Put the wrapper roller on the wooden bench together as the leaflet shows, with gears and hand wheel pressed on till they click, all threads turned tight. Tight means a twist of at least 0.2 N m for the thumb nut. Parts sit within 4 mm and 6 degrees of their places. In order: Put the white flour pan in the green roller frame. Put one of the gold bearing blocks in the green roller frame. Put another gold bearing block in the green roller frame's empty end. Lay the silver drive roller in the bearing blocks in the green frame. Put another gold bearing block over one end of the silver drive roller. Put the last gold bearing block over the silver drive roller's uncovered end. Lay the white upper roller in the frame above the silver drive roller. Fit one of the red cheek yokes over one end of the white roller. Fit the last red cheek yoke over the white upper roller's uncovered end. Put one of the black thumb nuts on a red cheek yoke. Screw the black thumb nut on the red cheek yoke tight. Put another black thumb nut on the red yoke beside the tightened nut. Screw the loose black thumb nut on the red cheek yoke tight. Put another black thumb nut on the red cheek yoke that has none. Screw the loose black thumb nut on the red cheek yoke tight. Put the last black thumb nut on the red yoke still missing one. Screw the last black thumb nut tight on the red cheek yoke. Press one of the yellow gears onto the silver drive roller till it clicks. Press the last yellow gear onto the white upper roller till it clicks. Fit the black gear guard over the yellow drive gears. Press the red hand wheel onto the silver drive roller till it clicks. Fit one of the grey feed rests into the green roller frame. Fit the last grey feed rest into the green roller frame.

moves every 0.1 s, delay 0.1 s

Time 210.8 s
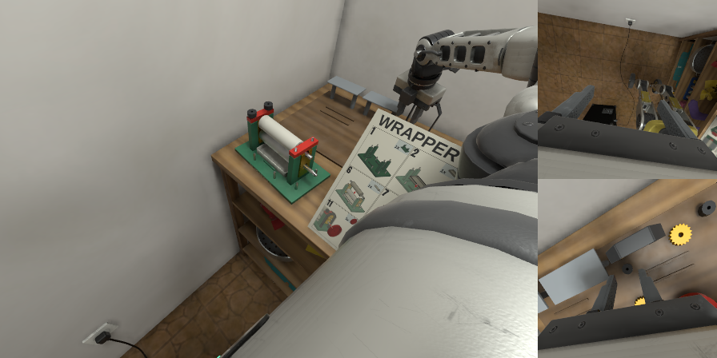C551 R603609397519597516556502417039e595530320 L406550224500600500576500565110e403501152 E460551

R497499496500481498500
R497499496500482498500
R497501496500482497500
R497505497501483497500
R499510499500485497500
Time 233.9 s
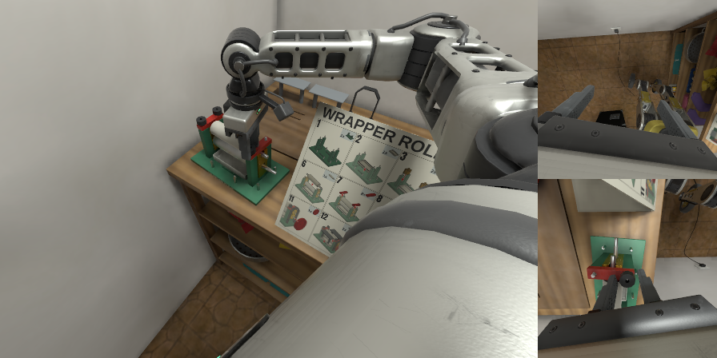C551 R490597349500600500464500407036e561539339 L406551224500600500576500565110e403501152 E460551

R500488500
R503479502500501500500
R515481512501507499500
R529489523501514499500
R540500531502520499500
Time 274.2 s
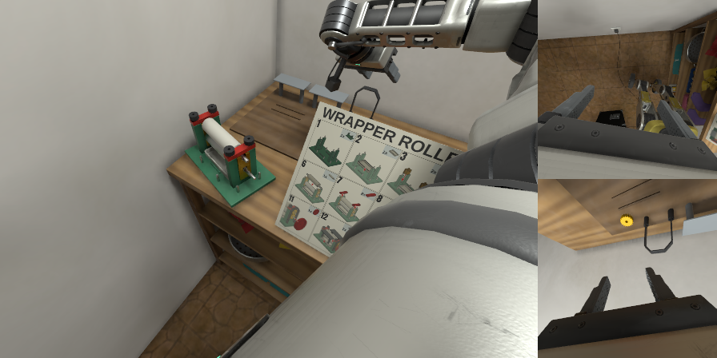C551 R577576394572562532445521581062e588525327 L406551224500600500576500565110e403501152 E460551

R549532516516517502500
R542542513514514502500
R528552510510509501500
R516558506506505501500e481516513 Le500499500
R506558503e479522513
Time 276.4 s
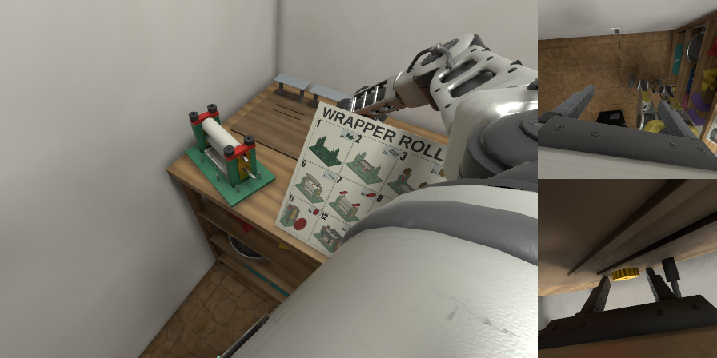C551 R597626400577557528466500594056e569543336 L406551224500600500576500565110e403501152 E460551

R499500501500500500460
R499499501500500500490
R499500500500500500490
R500500500500500500490
R500499500
R498491499498498500500
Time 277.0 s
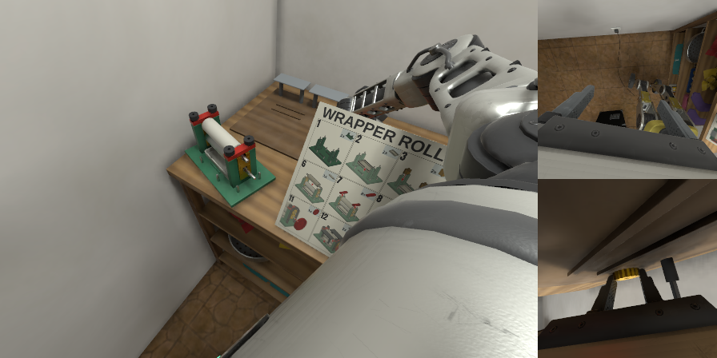C551 R597626401577558528466500594039e569543336 L406551224500600500576500565110e403501152 E460551

R495482498496496499500
R486473496489490498500
R475465494482482497500
R466459492477476496500
R462455490475472495500
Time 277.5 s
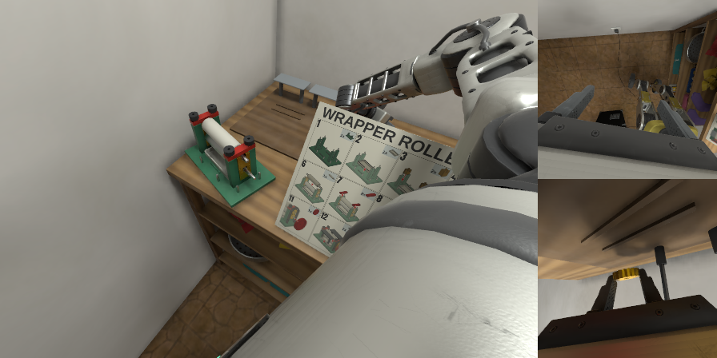C551 R589612399572561532447519583039e580533332 L406551224500600500576500565110e403501152 E460551

R460455489473469493500
R459456488473466492500
R457458487473464491500
R456460486474463491500
R456464484475462490500
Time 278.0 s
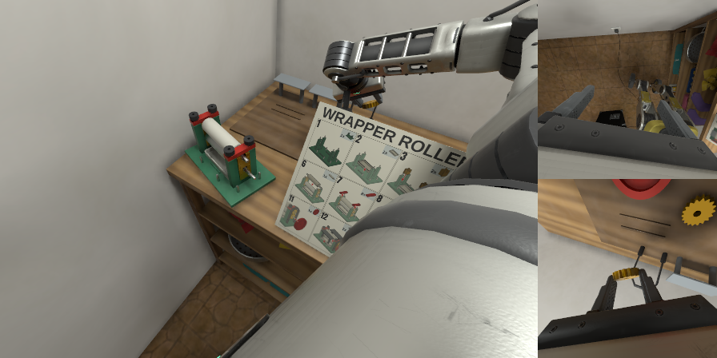C551 R566588392559570540420556520039e588527327 L406551224500600500576500565110e403501152 E460551

R457468483476461489500
R457472483478460487500e494490503
R457475482480459487500e492488505
R457479481481459487500
R458483480482458486500
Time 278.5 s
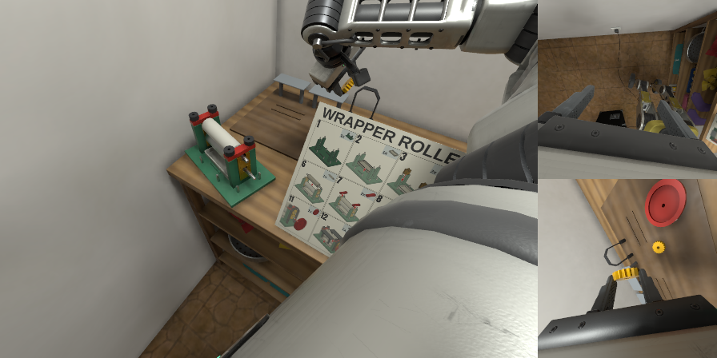C551 R543572382542577548450564441039e585523328 L406551224500600500576500565110e403501152 E460551

R459487479485458486500
R460490478486458485500
R460494477488457485500
R460498477490457485500
R461502476492457484500e484490508
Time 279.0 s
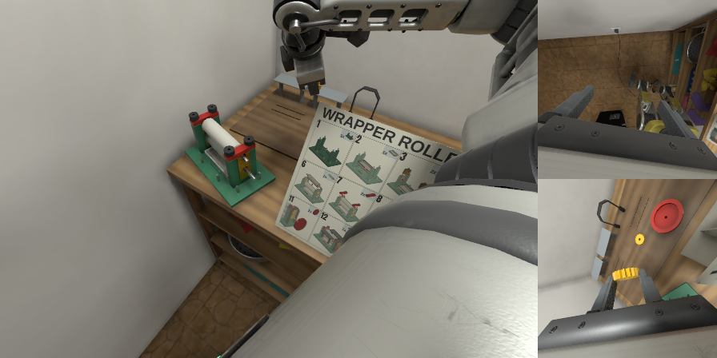C551 R523567372525581553520549415039e580519332 L406551224500600500576500565110e403501152 E460551

R462505475493456483500e481489508
R462509474495456483500e480490508
R462513472497456483500e477491508
R463516472499457483500
R464520471501457483500
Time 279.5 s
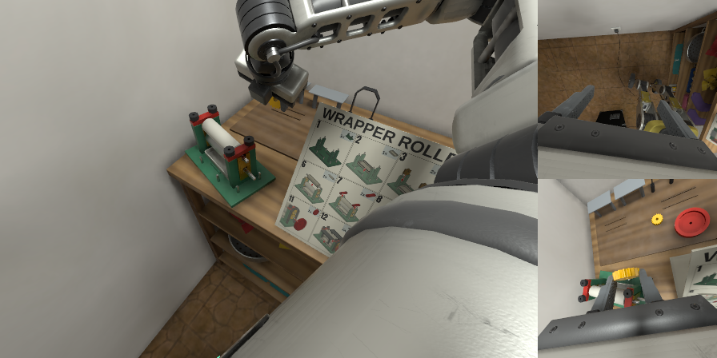C551 R499571356503582557592520466039e566513337 L406551224500600500576500564110e403501152 E460551

R464524470502457482500
R464527469504457482500
R465532468506457482500
R466535468507458483500e450504505
R470537470508462485500
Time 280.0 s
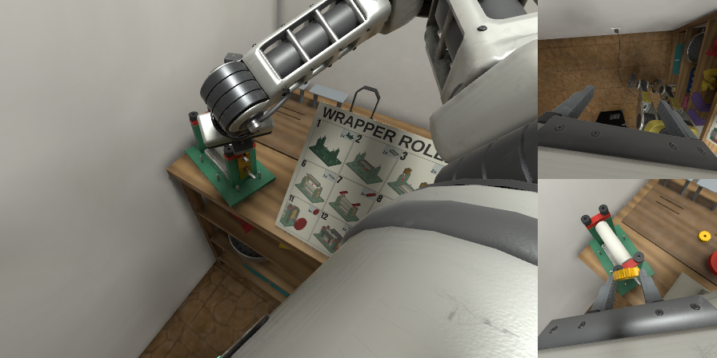C551 R480586339484579559589486544039e543514342 L406551224500600500576500565110e403501152 E460551

R475537474508469487500
R483533482506479491500
R491525490503488495500
R497513496501495498500
hold
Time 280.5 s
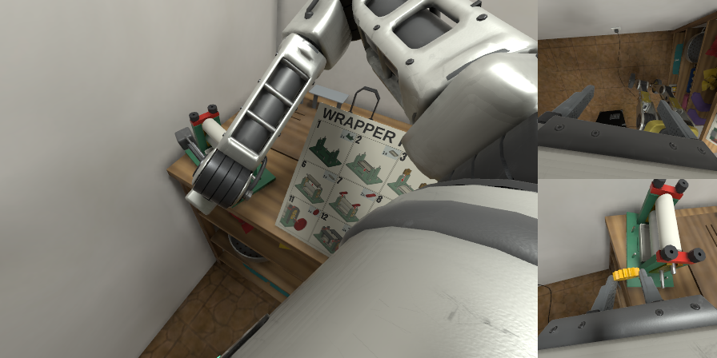C551 R470603329473577558559466573039e527521341 L406551224500600500576500565110e403501152 E460551

R500500500
hold
B500500499
B500500489
B500500472
L500500501 B500500454
R501500501 B500500445
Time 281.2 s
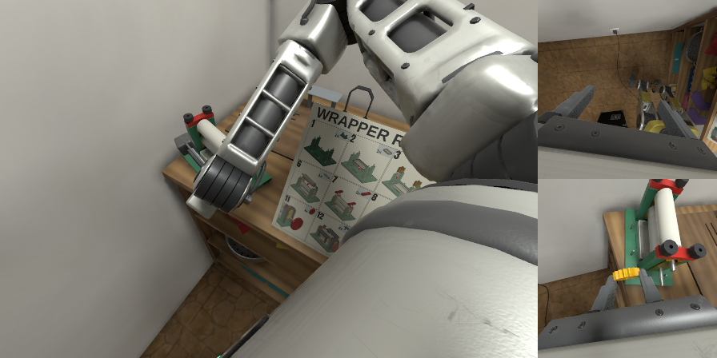C551 R470603329473577558559466573039e527521341 L406551224500600500576500564110e403501152 E460551

L500500501 B500500445
B500500455
B500500472
hold
R499500499 L500500498
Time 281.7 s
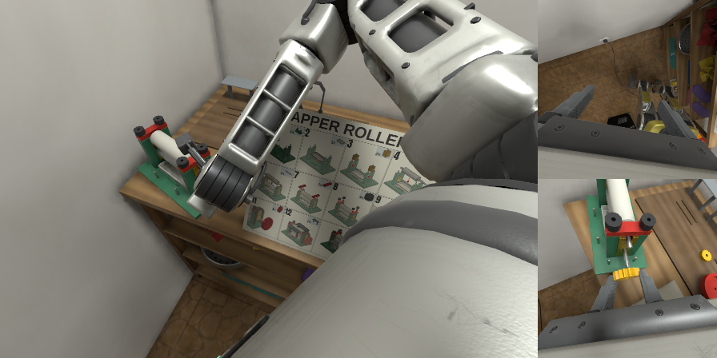C551 R470603329473577558559466573039e527521341 L406551224500600500576500565110e403501152 E460551

hold
L500500500
hold
hold
hold
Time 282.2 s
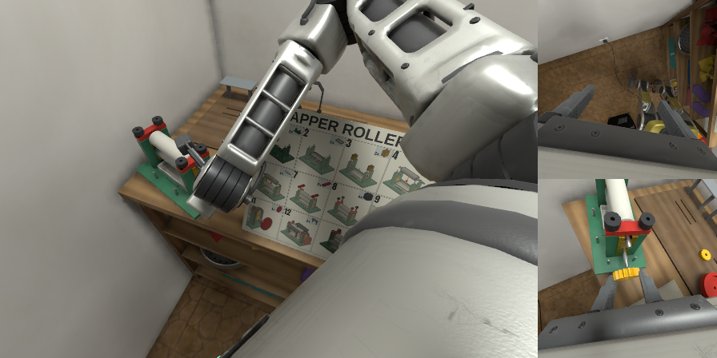C551 R470603329473577558559466573039e527521341 L406551224500600500576500565110e403501152 E460551

R501505501
R503512503
R504517505
R504519506
R502518507
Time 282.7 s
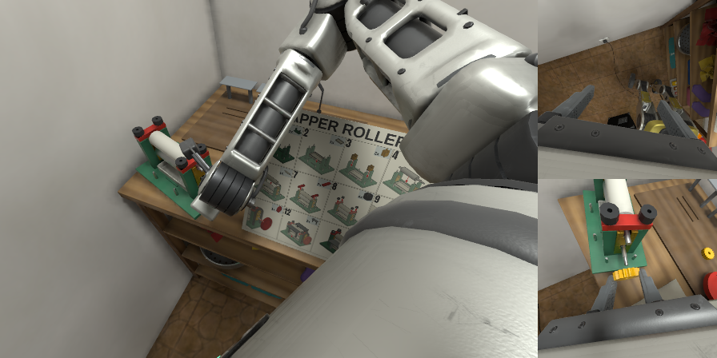C551 R472609330473577558559466573039e527525341 L406551224500600500576500565110e403501152 E460551

R499515507e504513502
R496510507e506513501
R495504506e506510501
R496501504e504504501
Re501502500
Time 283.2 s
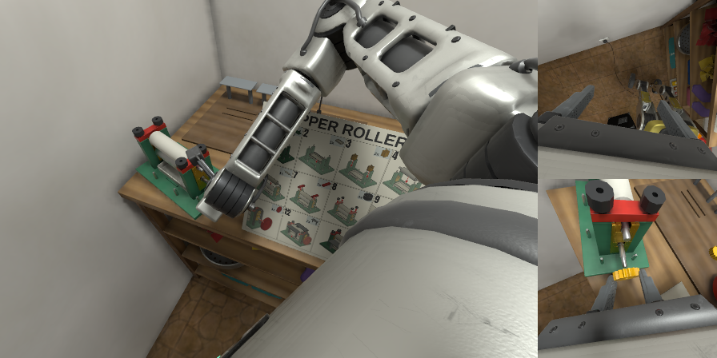C551 R470614334473577558559466573039e529530342 L406551224500600500576500565110e403501152 E460551

hold
hold
hold
R499500501
R497500502
R496499502
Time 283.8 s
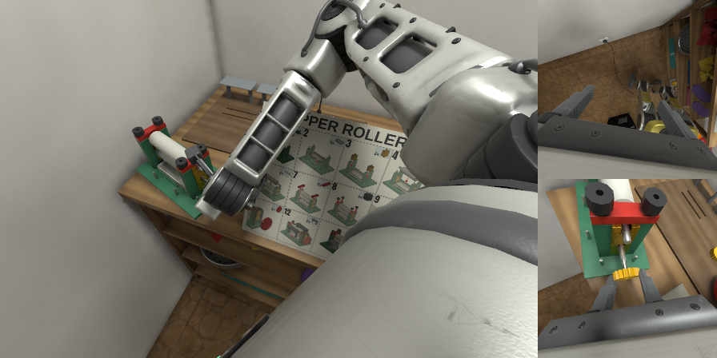C551 R470615335473577558559466573039e529531342 L406551224500600500576500565110e403501152 E460551

R497500503
R497501503502500503500
R496502503504500505500
R496503503504499505500
R495502504503499504500
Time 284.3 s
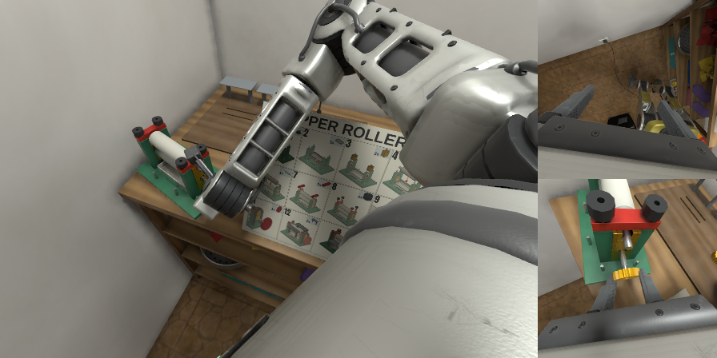C551 R467615336468573561560466572039e528533342 L406551224500600500576500565110e403501152 E460551

R495503504
R496503503
R497503503501500501500
R497503503502500503500
R498503503500500500500
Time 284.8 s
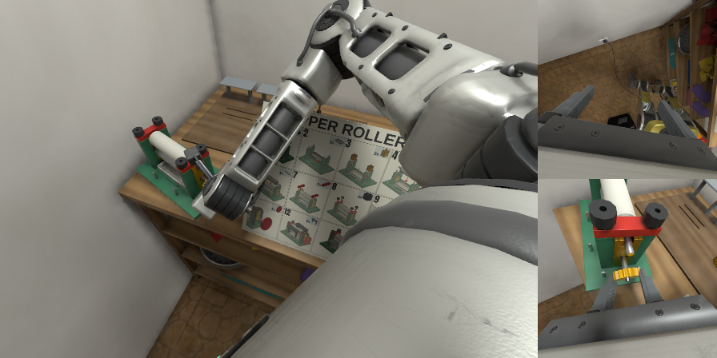C551 R465615338465569563562466571039e528534342 L406551224500600500576500565110e403501152 E460551

R498502502497500496500
R497501503495500494500
R497500503495500494500
R497499503495500495500
R497499502497500497500
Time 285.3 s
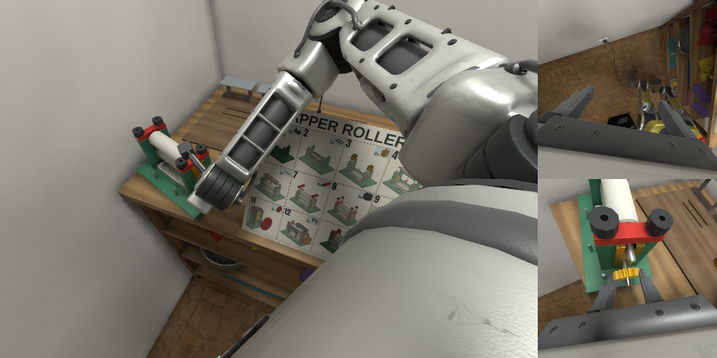C551 R464615339472576558559466573039e527530341 L406551224500600500576500565110e403501152 E460551

R496499503
R495500503
R495500504
R496500503
R496499503
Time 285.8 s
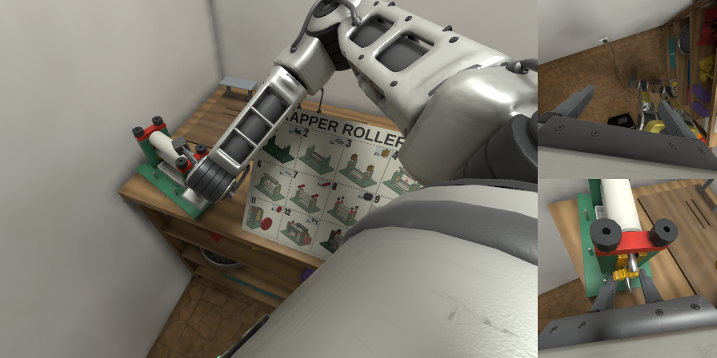C551 R462615341472577558559466574039e526530341 L406551224500600500576500565110e403501152 E460551

R496500502
R497500502
R496500503500500500500
R495500504
R494500505
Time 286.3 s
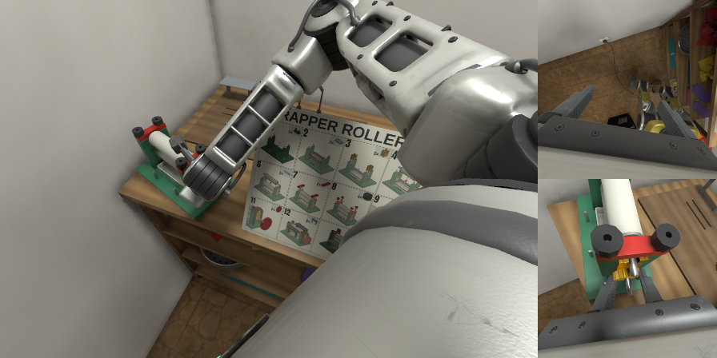C551 R461615341473577557559466574039e525530341 L406551224500600500576500565110e403501152 E460551

R493500506
R492500507
R491500507
R490500508
R488499509
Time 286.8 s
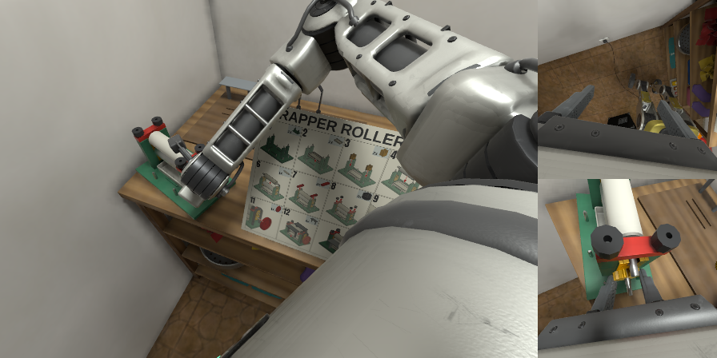C551 R461615342474578557559466573039e524530341 L406551224499600500576500565110e402502152 E460551

R487499510
R486499511
R499502501500500500500
hold
hold
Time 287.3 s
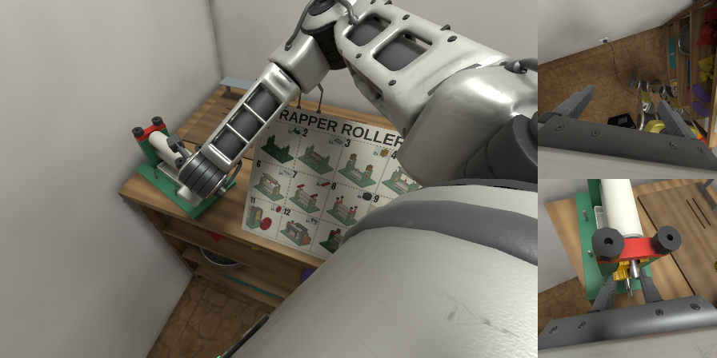C551 R461615341475578557559465573039e525529341 L406551224500600500576500564110e403501152 E460551

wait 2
R499502501
hold
R500502500
R501502499
R502502498
hold
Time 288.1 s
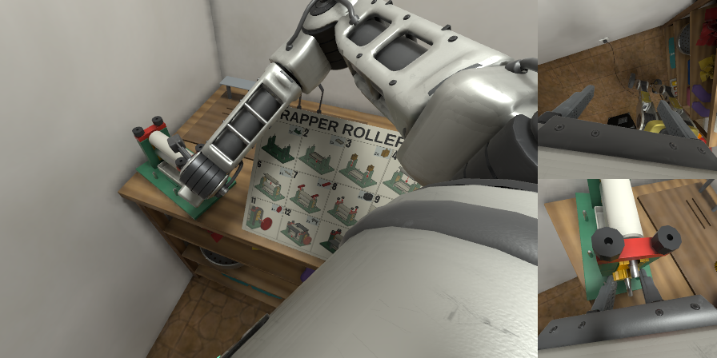C551 R461615341475578557559466573039e525529341 L406551224500600500576500565110e403501152 E460551

R503502498
hold
hold
hold
R500502500500500500523
R499502501
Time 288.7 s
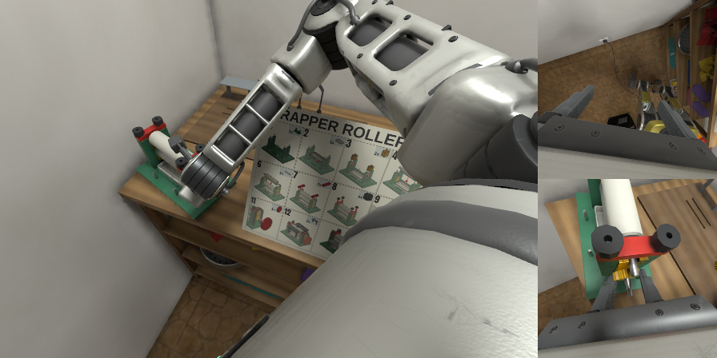C551 R461615341475578557558466573039e525530341 L406551224500600500576500565110e403501152 E460551

hold
R500498499
R503490494
R504480490
R504465491
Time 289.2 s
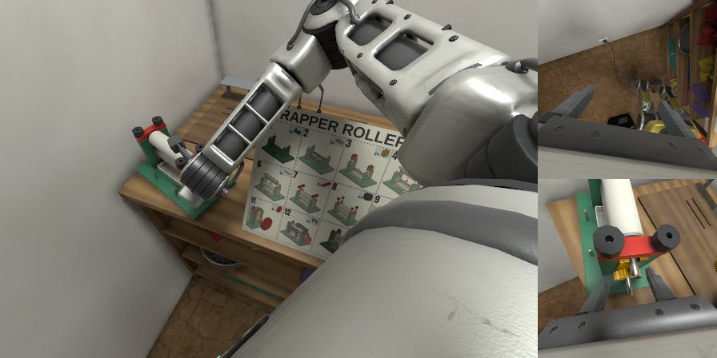C551 R462612340474578557559466573062e526527341 L406551224500600500576500565110e403501152 E460551

R502452496499501501500
R500446506498505504500
R498448517496510509500
R496464533491519518500
R495483547487527526500
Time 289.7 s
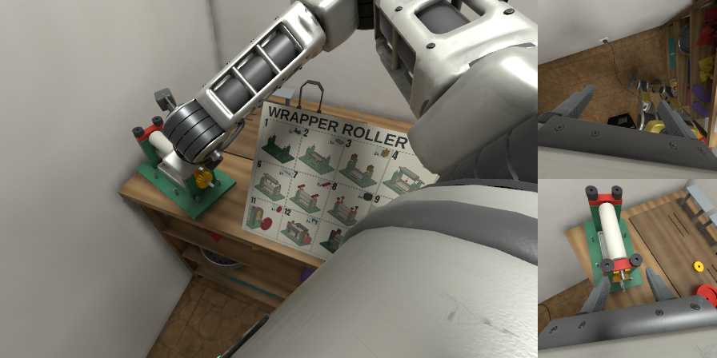C551 R462587343472578556569476568062e539515342 L406551224500600500576500565110e403501152 E460551

R498498552484531529500
R501506550483532530500
R505510546483532529500e525517499
R509512543482532529500
R513513540480531528500
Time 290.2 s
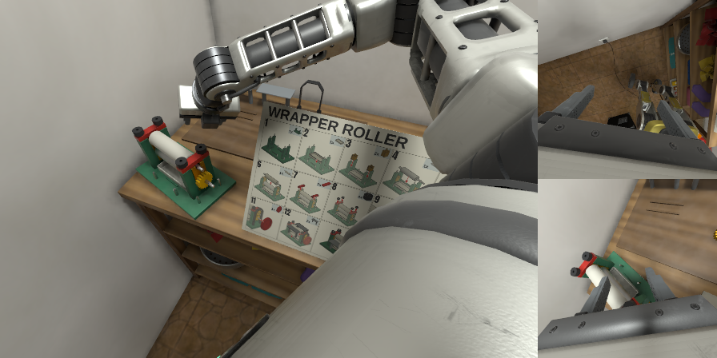C551 R462587369462577551592536515062e554525342 L406551224500600500576500565110e403501152 E460551

R517514537479531528500
R520515534479531527500
R524517531478530526500
R528518528476530526500
R532519525475530525500
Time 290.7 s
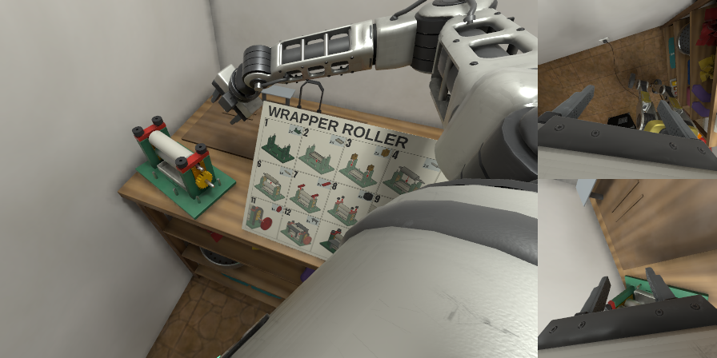C551 R473595388451575545553567447062e566533339 L406551224500600500576500565110e403501152 E460551

R536520522475530525500e521506491
R539521519474529524500
R541522515474528522500
R542523512474527521500e519517488
R543525509475524520500e518520487
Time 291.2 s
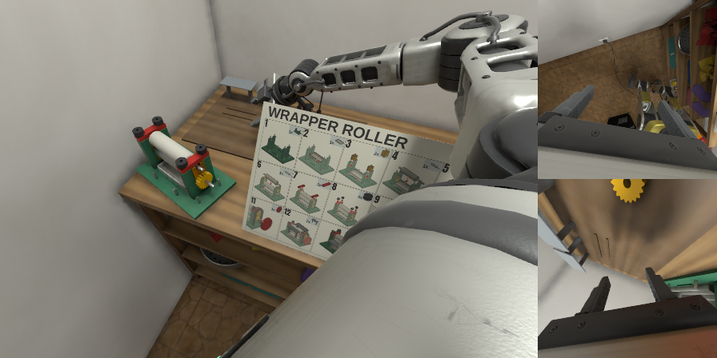C551 R494607398442571539485538409062e576539333 L406551224500600500576500565110e403502152 E460551

R542527507477522517500e514518488
R531524504483516513500e506515494
R518522501489509508500e501513496
R508514500494505504500
hold
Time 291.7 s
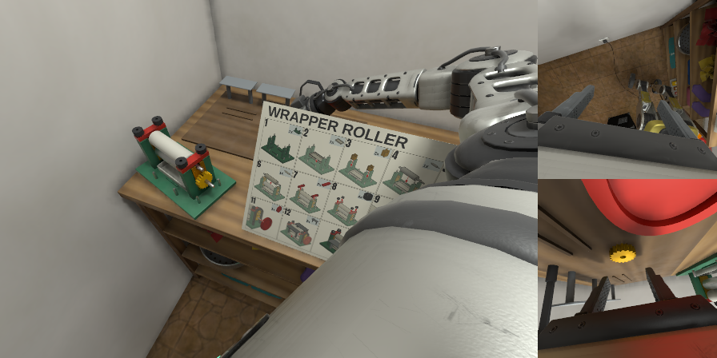C551 R510619401436568535453501412062e580546329 L406551224500600500576500565110e403501152 E460551

R500501500500500500500
hold
hold
R500500500500506499500
R501499500499513499500
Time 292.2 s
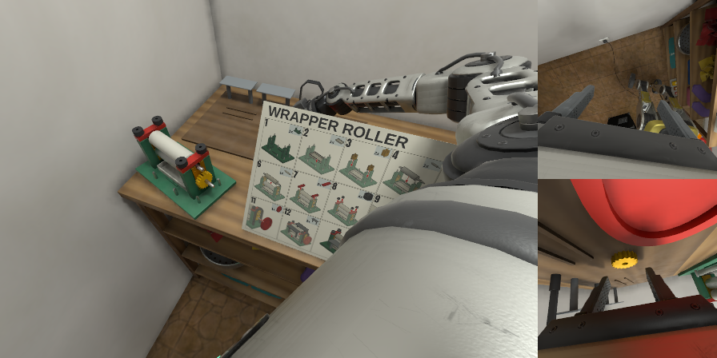C551 R511620401436568536451500413062e580546330 L406551224500600500576500565110e403501152 E460551

R501499500499516499500
R501500500500513500500
R501499500500508501500
R499501497499505501500e498493502
R498501497499505500500e503505497
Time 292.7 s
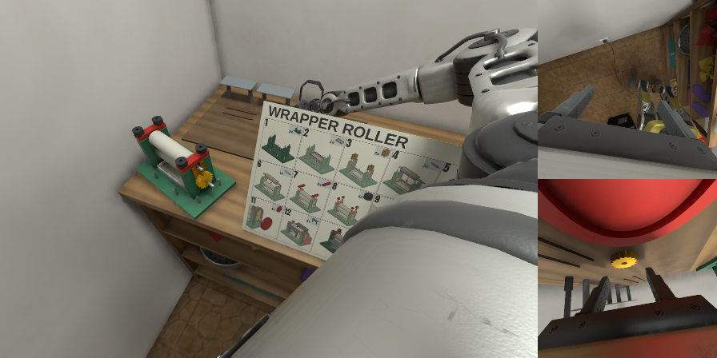C551 R511620401445569548434500425062e579538332 L406551224500600500576500565110e403501152 E460551

R501500500500506500500e507514493
R504500502500507500500
R503499502501507500500
R500499501
hold
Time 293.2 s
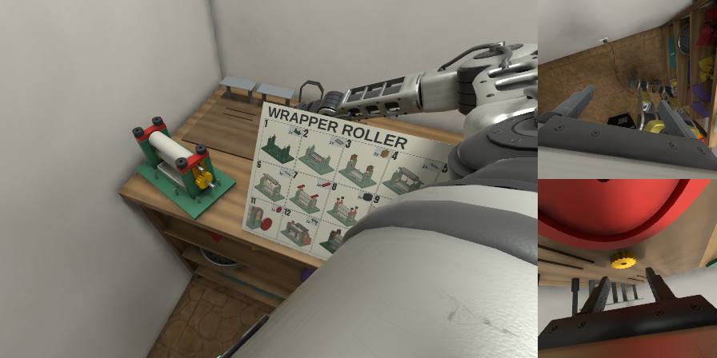C551 R511620401451568554426500433062e582544329 L406552224500600500576500565110e403502152 E460551

hold
hold
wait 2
R500508501
R500515501
R501516500
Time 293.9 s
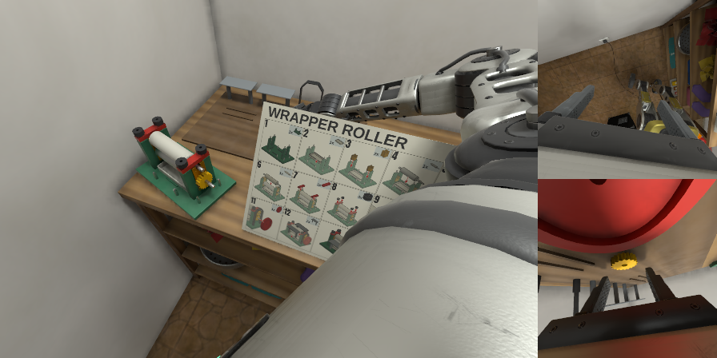C551 R511623401451568554426500433062e581545329 L406552224500600500576500565110e403502152 E460551

R501512500500501500500
R500508500
R500503500
hold
hold
hold
